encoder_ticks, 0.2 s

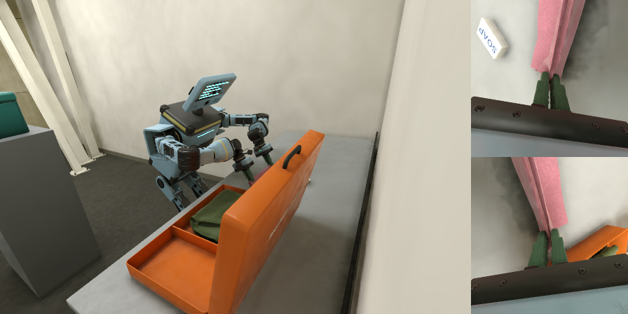R joints 123 29 -99 117 -122 82 7, 520 -82 70, 50 0 -87, 87 -7 49, 8. L joints 114 41 -90 120 55 -83 -14, 534 148 70, 49 -1 -87, -87 8 -49, 5. Torso joints 358. Base. Camera 1055 -1061 678, -50 78 -39, 86 51 -7
3443,2373,919,3380,659,2983,2125,8,3346,2510,1028,3408,2673,1101,1893,5,358,0,0,2048

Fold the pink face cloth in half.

3427,2372,899,3421,599,3000,2180,7,3325,2522,1011,3453,2610,1098,1934,0,358,0,0,2048
